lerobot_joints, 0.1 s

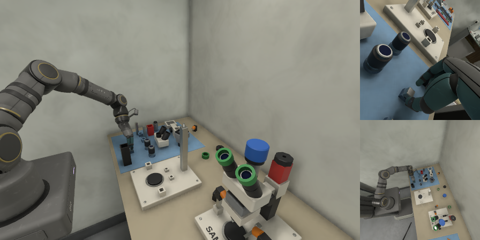R joints -71 61 -36 78 6 75 132, 397 254 822, 0 0 -100, -2 -100 0, 15, tips 12 20 104, 12 59 105, 5 36 62. Torso joints 551. Base. Camera 304 -458 1284, 40 80 -44, 89 -45 -1
{"j1.pos": -71.4, "j2.pos": 61.3, "j3.pos": -36.0, "j4.pos": 77.9, "j5.pos": 6.2, "j6.pos": 75.1, "j7.pos": 132.0, "grip.pos": 19, "thumb_x.pos": 12.4, "thumb_y.pos": 19.8, "thumb_z.pos": 104.3, "index_x.pos": 12.5, "index_y.pos": 58.6, "index_z.pos": 105.0, "middle_x.pos": 5.3, "middle_y.pos": 36.4, "middle_z.pos": 62.3, "t1.pos": 550.7, "forward.pos": 0.0, "left.pos": 0.0, "turn_left.pos": 0.0}

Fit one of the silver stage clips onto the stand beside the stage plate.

{"j1.pos": -71.0, "j2.pos": 63.1, "j3.pos": -35.4, "j4.pos": 77.3, "j5.pos": 6.7, "j6.pos": 73.9, "j7.pos": 132.5, "grip.pos": 19, "thumb_x.pos": 12.4, "thumb_y.pos": 19.6, "thumb_z.pos": 104.3, "index_x.pos": 12.3, "index_y.pos": 58.9, "index_z.pos": 105.0, "middle_x.pos": 5.3, "middle_y.pos": 36.4, "middle_z.pos": 62.4, "t1.pos": 550.7, "forward.pos": 0.0, "left.pos": 0.1, "turn_left.pos": 0.0}
